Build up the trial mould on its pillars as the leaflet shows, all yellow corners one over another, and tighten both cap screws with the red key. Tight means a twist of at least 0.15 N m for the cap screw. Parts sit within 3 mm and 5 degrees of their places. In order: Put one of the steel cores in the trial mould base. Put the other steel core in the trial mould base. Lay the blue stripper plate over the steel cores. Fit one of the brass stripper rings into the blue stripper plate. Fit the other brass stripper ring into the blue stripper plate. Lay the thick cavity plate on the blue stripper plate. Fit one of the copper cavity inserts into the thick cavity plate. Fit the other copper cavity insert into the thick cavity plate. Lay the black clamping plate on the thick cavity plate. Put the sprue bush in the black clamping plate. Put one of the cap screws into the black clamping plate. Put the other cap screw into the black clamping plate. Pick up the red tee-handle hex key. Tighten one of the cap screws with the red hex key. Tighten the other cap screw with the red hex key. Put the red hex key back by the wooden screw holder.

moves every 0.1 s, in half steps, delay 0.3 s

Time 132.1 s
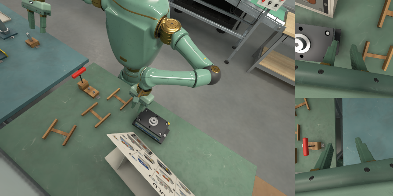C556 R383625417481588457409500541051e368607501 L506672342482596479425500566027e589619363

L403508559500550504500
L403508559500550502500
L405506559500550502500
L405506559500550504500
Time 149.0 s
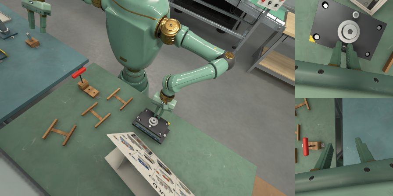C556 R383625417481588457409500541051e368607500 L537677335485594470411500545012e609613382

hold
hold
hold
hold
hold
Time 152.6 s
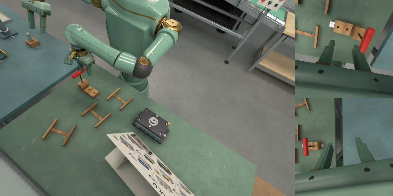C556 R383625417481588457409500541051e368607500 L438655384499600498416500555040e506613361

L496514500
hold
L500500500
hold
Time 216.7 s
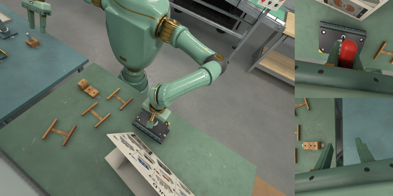C556 R383625417481588457409500541051e368606501 L526658320500600500418500558019e585602361

L501502508500612502500e500490504
L503502508500614502500
L503502506502614502500
L505502506502614500500
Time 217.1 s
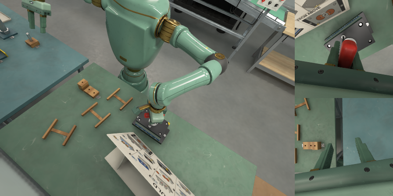C556 R383625417481588457409500541051e368606501 L525658321500600500498500600019e585601362

L505502506500612500500
L506502503500614500500
L506502501502614500500
L506502501502610500500
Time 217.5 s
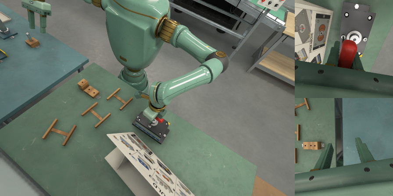C556 R383625417481588457409500541051e368606501 L526658322500600500564500577019e586599362

L504502502500588500500e502492504
L504500500500560500500
L502494500500530500500
L500486500500508500500
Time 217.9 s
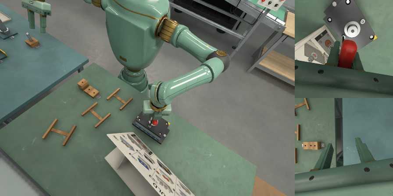C556 R383625417481588457409500541051e368606501 L527658323500600500600500505019e587599363

L500484502500486500500
L498490502500466500500
L496498500500432500500
L494500499500402500500
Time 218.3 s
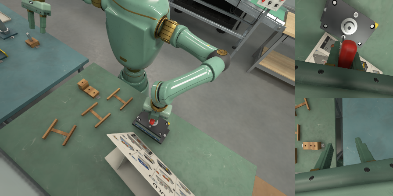C556 R383625417481588457409500541051e368607501 L527657322500600500595500468019e587598363

L496500500500390500500
L496498500498386500500
L496498498498386500500e498502498
L496500496500386500500
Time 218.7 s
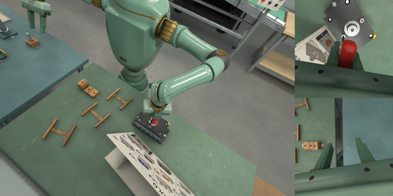C556 R383625417481588457409500541051e368607501 L526656322500600501599500513019e586598363

L495498494500386500500
L497498494500386500500
L500498496500386500500
L502500496498386498500
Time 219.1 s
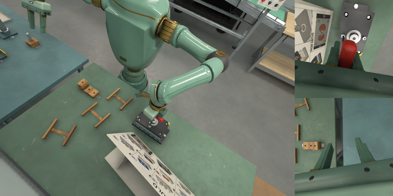C556 R383625417481588457409500541051e368606501 L525656322500600500557500582019e586599362

L502500496498386498500e496500498
L504498496500386500500
L504498496500384500500
L506498495500384500500
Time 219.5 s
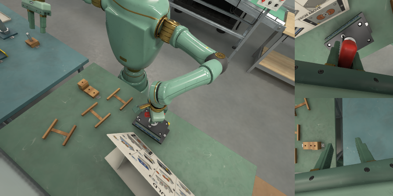C556 R383625417481588457409500541051e368606501 L525656321499600500487500599019e585601362

L506500497500384498500
L506498499500386500500
L506498501498386498500
L506498503500386498500
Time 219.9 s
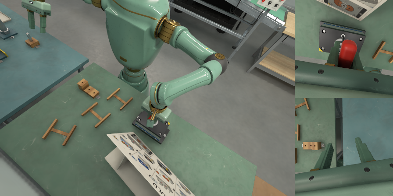C556 R383625417481588457409500541051e368607501 L526656320500600500418500557019e585602362

L506500503500384500500e506502501
L506500503500384500500
L505498506500384500500
L505498506500386500500
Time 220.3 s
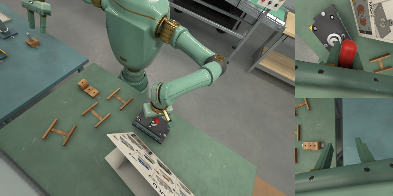C556 R383625417481588457409500541051e368607501 L527656320500600500405500468019e586604362

L503500506500384500500
L501500506500390498500
L501498506500416498500
L500498504500446500500
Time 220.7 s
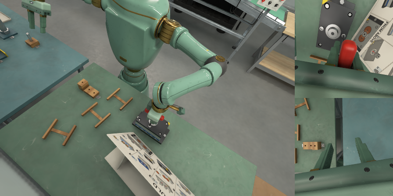C556 R383625417481588457409500541051e368607501 L528656320500600500452500412019e587605362

L500498502500474502500
hold
hold
L502500502
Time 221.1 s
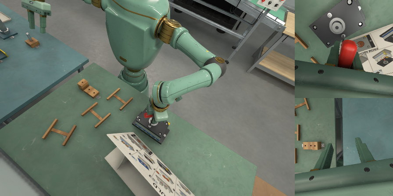C556 R383625417481588457409500541051e368607501 L528656321501600500519500402019e588607362

L502504502
L500508502
L500508500
L500508500
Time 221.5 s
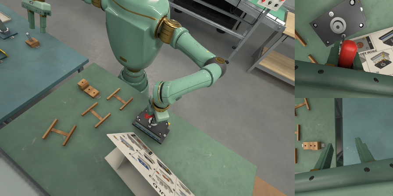C556 R383625417481588457409500541051e368607501 L528657321500600500526500403019e588607363

hold
hold
L500502500500518500500
L500502498500542500500
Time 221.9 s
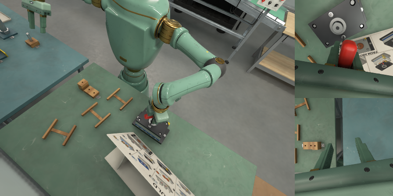C556 R383625417481588457409500541051e368607501 L528658321500600500526500403019e588608363

L500502496500574500500e500490500
L500502496500598500500
L498502496500610500500
L498502496500612500500
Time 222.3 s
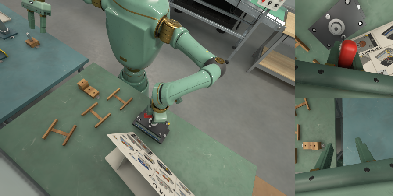C556 R383625417481588457409500541051e368607501 L528658321500600500512500401019e588607362

L496502496500614502500
L494502497500614502500
L494502499500614500500
L492502501500614500500e496486496
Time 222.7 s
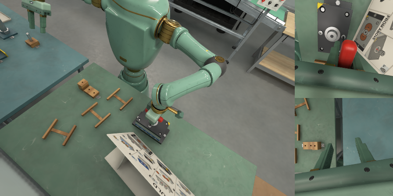C556 R383625417481588457409500541051e368607501 L528658320501600500440500420019e587605362

L494502501502614502500
L494502503502614502500
L494502505500614502500
L495502507500614502500
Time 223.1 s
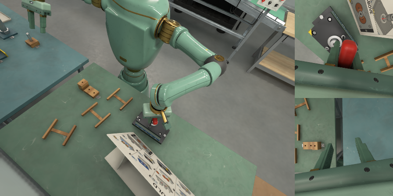C556 R383625417481588457409500541051e368607501 L527658320501600499401501489019e586604362

L495502507502614502500
L497502506502612500500
L497502508502614502500
L499502508502614502500e500488504
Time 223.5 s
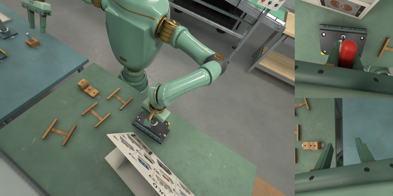C556 R383625417481588457409500541051e368607501 L526658320500600499432501573019e585602362

L501502508502614502500
L501502508500614502500
L503502508500614500500
L505502506502612500500
